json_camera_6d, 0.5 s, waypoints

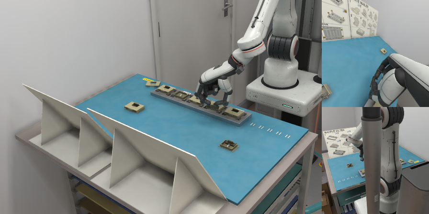R 208 -4 1608, 5 88 46, -92 -14 36, 6, tips 25 47 155, 25 85 157, 9 64 90, -15 61 80, -31 60 72. Base. Camera 904, -7 -87 -50
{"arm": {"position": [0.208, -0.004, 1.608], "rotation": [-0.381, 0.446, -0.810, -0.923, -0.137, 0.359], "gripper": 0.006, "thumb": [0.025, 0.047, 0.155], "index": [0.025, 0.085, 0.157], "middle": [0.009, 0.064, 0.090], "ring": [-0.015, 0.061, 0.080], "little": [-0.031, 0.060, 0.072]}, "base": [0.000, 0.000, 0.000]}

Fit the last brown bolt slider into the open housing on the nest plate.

{"arm": {"position": [0.129, -0.071, 1.770], "rotation": [-0.634, 0.381, -0.673, -0.773, -0.290, 0.564], "gripper": 0.000, "thumb": [0.025, 0.054, 0.151], "index": [0.026, 0.078, 0.153], "middle": [0.009, 0.064, 0.090], "ring": [-0.014, 0.060, 0.080], "little": [-0.031, 0.060, 0.072]}, "base": [0.000, 0.000, 0.000]}
